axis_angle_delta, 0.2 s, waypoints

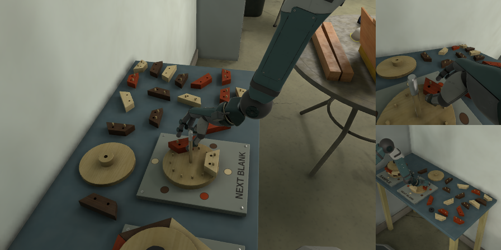R 632 123 64, 29 50 -82, 88 -47 2, 28, tips 18 17 124, 17 76 126, 6 44 66. Base. Camera 309 599 631, 41 -62 -66, -84 -54 -1

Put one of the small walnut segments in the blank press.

position: 2.2 -1.1 2.6; rotation: -0.81 0.02 0.59 9.4; gripper: 3.1; thumb: -0.2 -0.2 0.0; index: -0.1 0.2 0.0; middle: 0.0 0.0 0.6
base: 0.0 0.0 0.0
